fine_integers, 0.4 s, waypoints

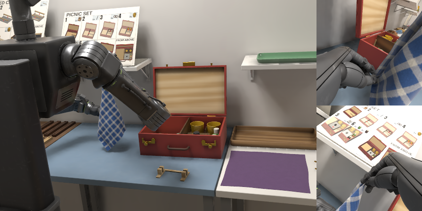R 483 -38 1167, 48 39 -79, 79 20 58, 0, tips 10 44 103, 19 41 105, 4 30 101, -9 36 47, -18 35 43. L 520 -14 930, -52 -67 -53, -79 61 0, 0, tips 13 -35 105, 20 -45 106, 5 -46 105, -9 -34 56, -18 -33 50. Base. Camera -894 -763 1468, 90 32 -29, 31 -95 -8
48321,-3757,116700,16418,22921,9325,0,1048,4413,10303,1924,4110,10518,393,3016,10060,-856,3633,4694,-1831,3474,4254,52046,-1371,93002,9586,-19540,5378,0,1294,-3492,10496,2001,-4540,10561,518,-4640,10501,-853,-3407,5567,-1830,-3283,5043,0,0,0

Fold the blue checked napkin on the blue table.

48339,-3761,116697,16539,22974,9330,0,1537,6157,9487,1559,2843,9942,346,2839,9968,-902,3585,4648,-1771,3393,4316,52035,-1374,93018,9635,-19532,5386,43,1267,-3924,10427,1981,-3875,10436,530,-3954,10514,-854,-3406,5577,-1812,-3292,5043,16,-51,-3
